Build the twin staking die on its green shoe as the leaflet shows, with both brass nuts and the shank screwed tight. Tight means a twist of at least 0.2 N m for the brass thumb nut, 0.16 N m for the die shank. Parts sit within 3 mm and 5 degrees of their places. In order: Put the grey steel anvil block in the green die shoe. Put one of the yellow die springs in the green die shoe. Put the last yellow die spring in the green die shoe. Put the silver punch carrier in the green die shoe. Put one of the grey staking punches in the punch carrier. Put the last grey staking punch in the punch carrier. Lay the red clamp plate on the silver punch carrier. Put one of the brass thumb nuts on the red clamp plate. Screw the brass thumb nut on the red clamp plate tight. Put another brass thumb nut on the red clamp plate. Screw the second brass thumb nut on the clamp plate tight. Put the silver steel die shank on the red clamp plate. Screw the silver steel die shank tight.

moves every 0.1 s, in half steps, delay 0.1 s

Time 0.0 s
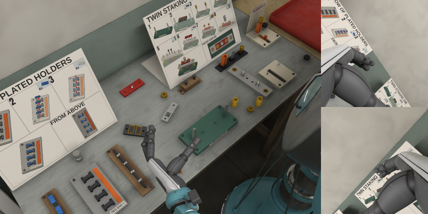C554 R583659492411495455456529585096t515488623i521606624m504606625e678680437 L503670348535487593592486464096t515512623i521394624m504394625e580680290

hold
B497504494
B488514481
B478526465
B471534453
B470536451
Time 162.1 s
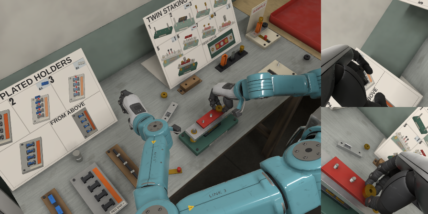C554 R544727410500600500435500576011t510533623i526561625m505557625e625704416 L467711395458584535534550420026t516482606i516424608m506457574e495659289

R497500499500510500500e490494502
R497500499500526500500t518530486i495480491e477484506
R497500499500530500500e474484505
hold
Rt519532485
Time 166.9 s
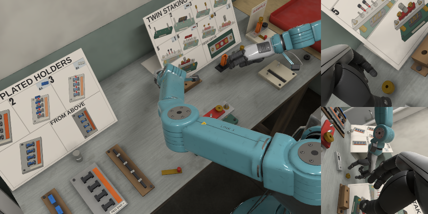C554 R561711445453584527413462469033t515523624i524571625m506571625e674666458 L497743443500600501542501409030t515485624i515422625m506457575e508668352

L501514504498498501500t500494500i500504500
L503528509
L503534509i500504500
L501530504t500496500i500504500
L500518500t500496500i500504500
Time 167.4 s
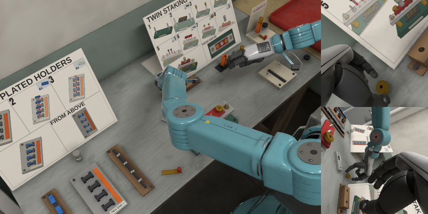C554 R561711445453584527413462469033t515523624i524571625m506571625e673666458 L497748444500600500543500410023t515479624i515426625m506457575e511670355

L500506500500500500500i500504500
Lt500496500i500504500
Lt500496500i500504500
Lt500496500i500504500
Lt500496500i500504500
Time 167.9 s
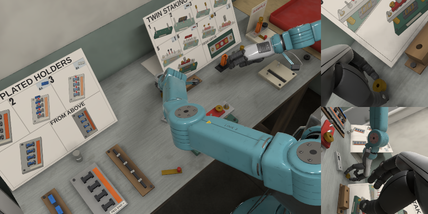C554 R561711445453584527413462469033t515523624i524571625m506571625e673666458 L497750444500600500543500410014t515474624i516432625m506457575e512672356

Lt500496500i500504500
Lt500496500i500504500
Lt500501500i500502500
Lt500497499i500503499m500500499
Lt500493498i500506498m500500497
L499490498t501489497i501509497
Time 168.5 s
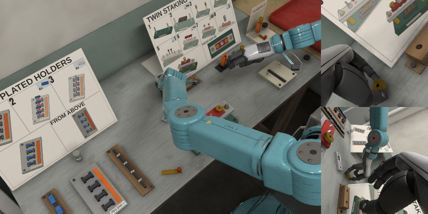C554 R561711445453584527413462469033t515523624i524571625m506571625e673666458 L497750444500600500543500410010t515471624i516436625m506457574e512672356

L501470497m500500497
L510448486500504500500m500500497
L525432463500512500500i501509498m500500497e446456452
L542430440500520500500m500500497e438452431
L556434420499524498500m500500497e442456419
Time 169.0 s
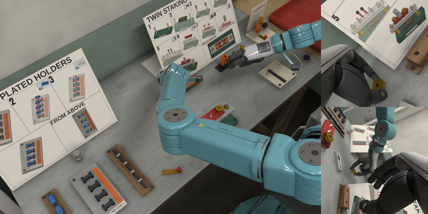C554 R561711445453584527413462469033t515523624i524571625m506571625e674666458 L501738439499600500538500407008t516470624i515436625m506456570e505666350

L563440411497528499500
L567446405497530499500m500500497
L569456404497530499500
L568462402499530498500t500491498m500500497e476472424
L564472408499530498500
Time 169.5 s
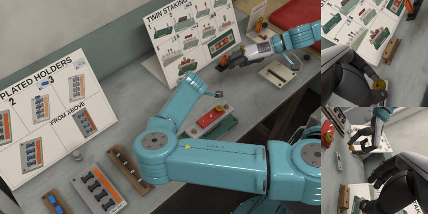C554 R561711445453584527413462469033t515523624i524571625m506571625e674666458 L518724415499600500514500401008t516470624i515436625m507456566e493657328

L557482419497530499500
L545494438497524499500m500499498
L532506458497518499500
L517512477497512499500
L507508491
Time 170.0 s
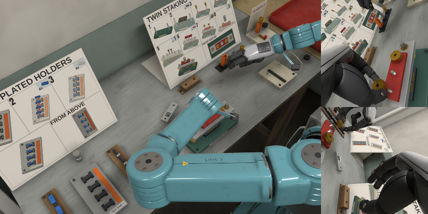C554 R561711445453584527413462469033t515523624i524571625m506571625e674666458 L529721399499600500493500400009t515470624i515436625m507455563e491654314

hold
hold
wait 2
L500502500502500499500
L501504497
L500506496503500501500
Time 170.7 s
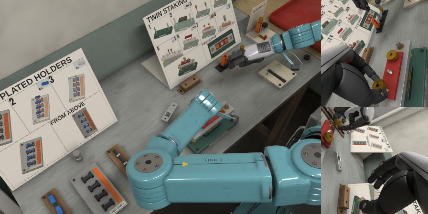C554 R561711445453584527413462469033t515523624i524571625m506571625e673666458 L530722398500600500491500400009t515470624i515436625m507455562e491654314

L499506498
L500506500
L500506500
L500506500
L500506500
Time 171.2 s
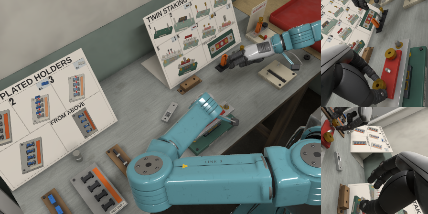C554 R561711445453584527413462469033t515523624i524571625m506571625e673666458 L530724398499600501491501400009t515470624i515436625m507455562e491656313

L500506500
L500506500
L500504500
L500502500
L500502500
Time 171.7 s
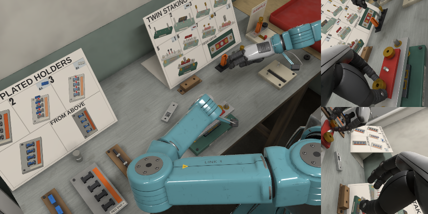C554 R561711445453584527413462469033t515523624i524571625m506571625e673666458 L530725398500600501491501400009t515470624i515436625m507455562e491656313

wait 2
Lm500500501
Lt500501500i500499500m500500502
Lt500505500i500495500m500500503
hold
Lm500500502
Lm500500502
hold
Lt500497500i500503500m500500502
Lt501492499i501508499
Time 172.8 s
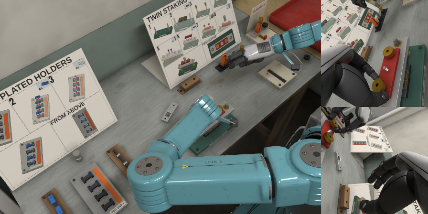C554 R561711445453584527413462469033t515523624i524571625m506571625e673666458 L530726398500600501491501400016t515474624i515431625m507455567e491657313

Lt501487498i501513498
Lt498487497i502513497m500500501
hold
Lt498489497i503511497
Lt497488498i503512497
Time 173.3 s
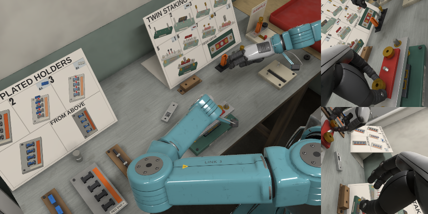C554 R561711445453584527413462469033t515523624i524571625m506571625e673666458 L530726398500600501491501400008t514470624i516436625m507456568e491657313

Li504512497m500500501
Lt496487498i504512497
Lt497486497i504513496
Lt499485497i503513496
Lt500485497i501513496
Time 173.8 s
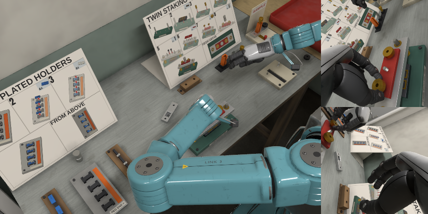C554 R561711445453584527413462469033t515523624i524571625m506571625e673666458 L530726398500600501491501400006t507468625i522438626m507456569e491657313

Lt497496500i503503500
Lt496499500i503500500
Lt495501500i504498500
Lt498502500i502497500
Lt504505500i497494500
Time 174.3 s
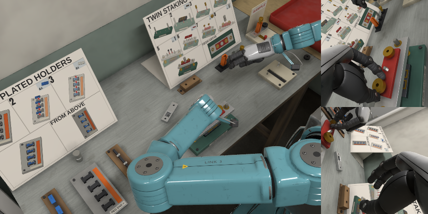C554 R561711445453584527413462469033t515523624i524571625m506571625e673666458 L530726398499600501491501400003t500466624i529441625m507456569e491657313

Lt511507500i491493500
Lt514507500i487494500
Lt511503500i489498500
Lt507497499i494504499
Lt503490498i498511498
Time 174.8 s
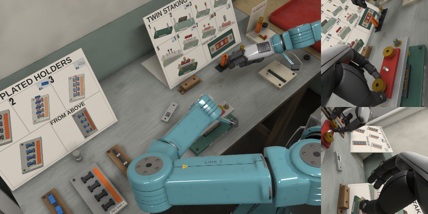C554 R561711445453584527413462469033t515523624i524571625m506571625e673666458 L530726398500600501491501400014t513473625i518432625m507456569e491657313

Lt502487497i501513497
Lt499488497i502512497
Lt498489497
Lt497488497i503511497
Lt497488497i504512497
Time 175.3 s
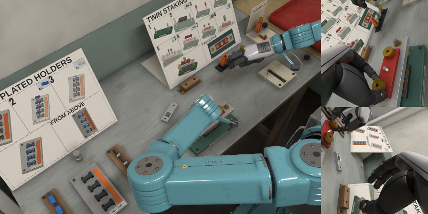C554 R561711445453584527413462469033t515523624i524571625m506571625e673666458 L530726398500600501491501400008t514470624i516437625m507456569e491657313

Lt497487498i505512497
Lt497486498i504513497
Lt498485498i503513497
Lt500485498i501513497
hold
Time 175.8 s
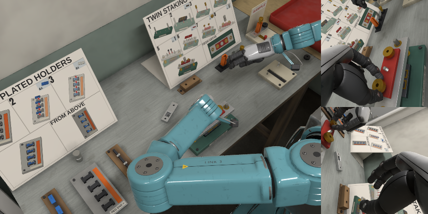C554 R561711445453584527413462469033t515523624i524571625m506571625e673666458 L530725398500600501491501400004t505467625i525440626m507456569e491657313

Lt497497499i503501499
Lt495500499i504498499
Lt496501500i504497500
Lt501504500i500495500
Lt508507500i493493500
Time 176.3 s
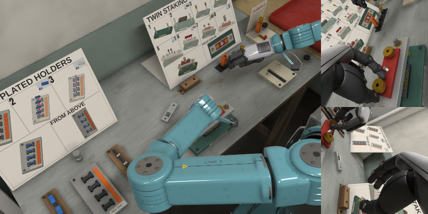C554 R561711445453584527413462469033t515523624i524571625m506571625e673666458 L530726398499600501491501400004t499467624i530439625m507456569e491657313

Lt513507500i487493500
Lt513506500i487495500
Lt509500499i492502499
Lt505492498i498509498
Lt502487498i501513498
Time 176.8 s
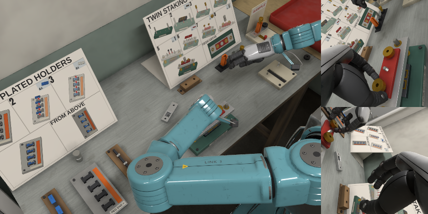C554 R561711445453584527413462469033t515523624i524571625m506571625e673666458 L530726398500600501491501400013t515473624i516433625m507456569e491657313

Lt499488498i502512498
Lt498489498
Lt498488497i502511497
Lt497488497i503512497
Lt497487497i504512497
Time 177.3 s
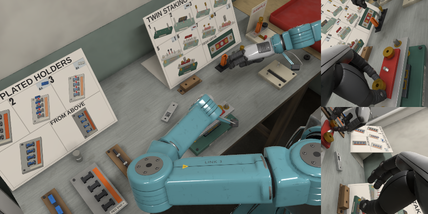C554 R561711445453584527413462469033t515523624i524571625m506571625e673666458 L530725398500600501491501400009t513470624i517437625m507456569e491657313

Lt497486497i504513496
Lt498485497i504513496
Lt499485498i502513497
Lt501485498i501513497
Lt497496500i503502500
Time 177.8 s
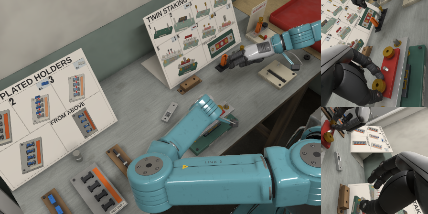C554 R561711445453584527413462469033t515523624i524571625m506571625e673666458 L530725397500600501491501400004t504467624i526440625m507456569e491657313

Lt496499500i504499500
Lt495501500i504497500
Lt499502500i501496500
Lt505506500i495494500
Lt512507500i489493500
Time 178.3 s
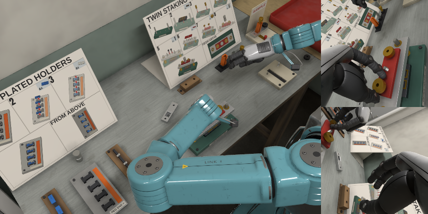C554 R561711445453584527413462469033t515523624i524571625m506571625e673666458 L530726398499600501491501400005t500467625i530438625m507456569e491657313

Lt514506500i487494500
Lt510502499i490499499
Lt506495499i495506499
Lt502489498i499512498
Lt502487497i501513497
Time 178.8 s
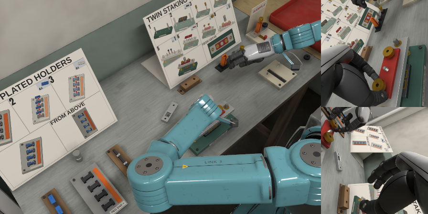C554 R561711445453584527413462469033t515523624i524571625m506571625e673666458 L530726398500600501491501400011t515472624i515435625m507456569e491657313

Lt499488497i502512497
Lt498488497i503512497
Lt497488497i504512497
Lt497487497i504512497
Lt497486497i504513496
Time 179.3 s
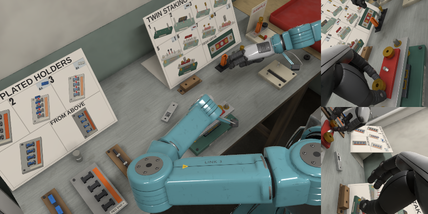C554 R561711445453584527413462469033t515523624i524571625m506571625e673666458 L530726398500600501491501400009t512470624i518436625m507456569e491657313

Lt498485497i504513496
Lt498484498i503514497
hold
Li499513497
Lt497498500i503501500
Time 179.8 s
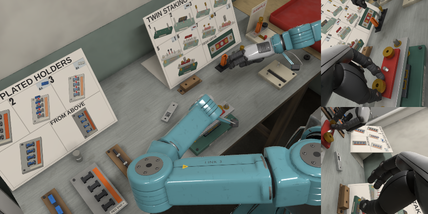C554 R561711445453584527413462469033t515523624i524571625m506571625e673666458 L530725398500600501491501400002t503466625i526441626m507456569e491657313

Lt496501500i505498500
Lt497503500i503496500
Lt502505499i498494499
Lt509507500i491493500
Lt514507500i487493500
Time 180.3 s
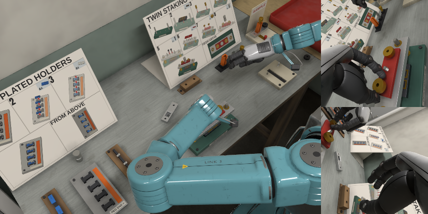C554 R561711445453584527413462469033t515523624i524571625m506571625e673666458 L530726398499600501491501400007t501468624i528437625m507456569e491657313

Lt512504500i488497500
Lt508498499i494503499
Lt503491498i498510498
Lt502487497i501513497
Lt499488498i502512498
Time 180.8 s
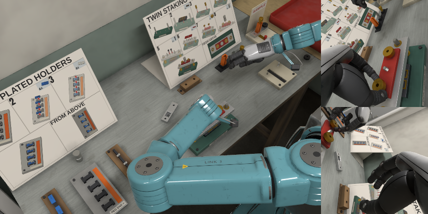C554 R561711445453584527413462469033t515523624i524571625m506571625e673666458 L530726398500600501491501400010t515470624i516436625m507456569e491657313

Lt498489497i502512497
Lt497489497i503512497
Lt497488497i503512496
Lt497487497i504512496
Lt498486498i504513497
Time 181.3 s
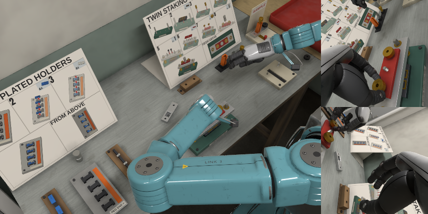C554 R561711445453584527413462469033t515523624i524571625m506571625e674666458 L530726398500600501491501400008t511469624i518437625m507456569e491657313

Lt499486498i504513497
Lt500485498i502513497
Li500513497
Lt497497500i503502500
Lt495500500i504499500
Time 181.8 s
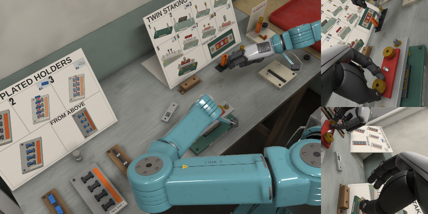C554 R561711445453584527413462469033t515523624i524571625m506571625e673666458 L530725397500600501491501400001t503465624i526442626m507456569e491657313

Lt496502500i504497500
Lt500504500i500495500
Lt507507500i494493500
Lt512507500i488493500
Lt513506499i487495499
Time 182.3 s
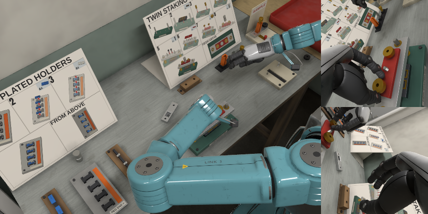C554 R561711445453584527413462469033t515523624i524571625m506571625e673666458 L530726398499600501491501400009t504470625i526436626m507456569e491657313

Lt509501499i491500499
Lt505494498i496507498
Lt502488498i500512498
Lt499487498i502513498
hold
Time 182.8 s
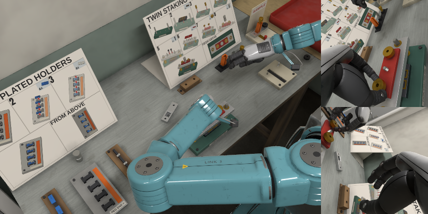C554 R561711445453584527413462469033t515523624i524571625m506571625e673666458 L530726398500600501491501400009t514470624i515436625m507456569e491657313

Lt498489498i503511497
Lt498488497i504512496
Lt497488497i504512496
Lt498487497i504512496
Lt498486498i503512497
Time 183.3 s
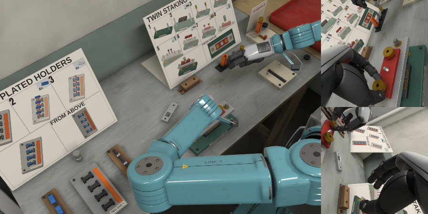C554 R561711445453584527413462469033t515523624i524571625m506571625e673666458 L530726398500600501491501400007t509469624i520438625m507456569e491657313

Lt499485498i502513497
Li501513497
Lt497497500i503503500
Lt497499500i504500500
Lt496501500i505498500
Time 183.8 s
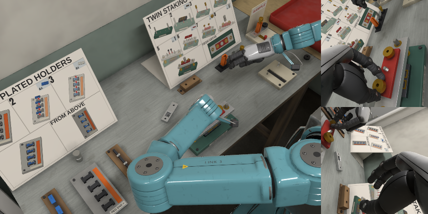C554 R561711445453584527413462469033t515523624i524571625m506571625e673666458 L530725398499600501491501400002t502466624i527441626m507456569e491657313

Lt498502500i502497500
Lt504506500i497494500
Lt510508500i490492500
Lt514507500i486493500
Lt511503499i489498499
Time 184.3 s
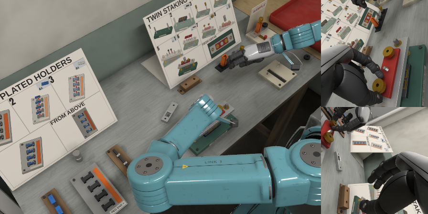C554 R561711445453584527413462469033t515523624i524571625m506571625e673666458 L530726398500600501491501400011t506471625i524434626m507456569e491657313

Lt507496499i494505499
Lt503489498i499511498
Lt502487498i501513498
Lt499489497i502512497
Lt498489497
Lt497488497i503511497
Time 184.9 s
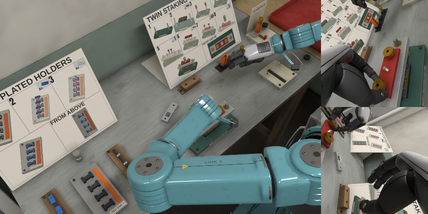C554 R561711445453584527413462469033t515523624i524571625m506571625e673666458 L530726398500600501491501400009t515470624i516436625m507456569e491657313

Li504512496
Lt497487498i505512497
Lt497486498i504513497
Lt498485498i503513497
Li501513496
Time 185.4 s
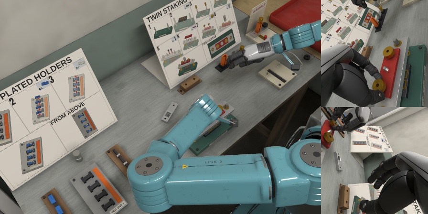C554 R561711445453584527413462469033t515523624i524571625m506571625e673666458 L530726398500600501491501400006t508469625i522438626m507456569e491657313

Lt502485497i500513496
Lt497498500i503501500
Lt495500500i504498500
Lt496502500
Lt501504500i499495500
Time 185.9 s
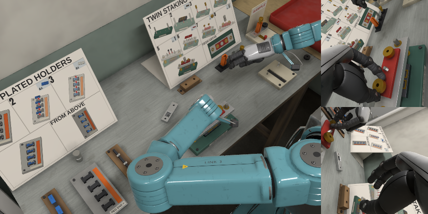C554 R561711445453584527413462469033t515523624i524571625m506571625e673666458 L530726398499600501491501400002t501466625i529441626m507456569e491657313

L500502500t508507500i493493500
Lt514507500i488493500
Lt514506500i488495500
Lt509499499i492501499
Lt504492498i497508498
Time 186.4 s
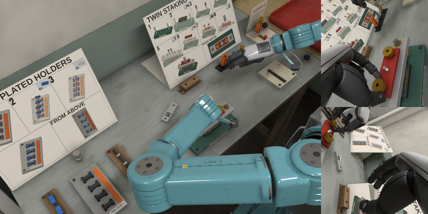C554 R561711445453584527413462469033t515523624i524571625m506571625e673666458 L530726398500600501491501400014t512473625i519432625m507456569e491657313

Lt501487497i500513497
Lt498488498i501513498
Li502512498
Lt498488497i503512497
Lt498488497i504512497
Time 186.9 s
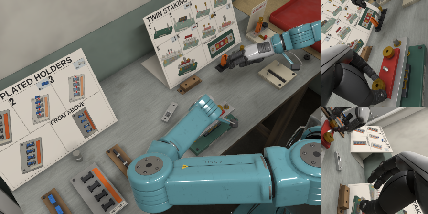C554 R561711445453584527413462469033t515523624i524571625m506571625e674666458 L530726398500600501491501400009t514470624i515436625m507456569e491657313

Lt497487497i505512496
Lt497486497
Lt497485497i503513496
Lt499485498i502513497
Lt500485498i501513497
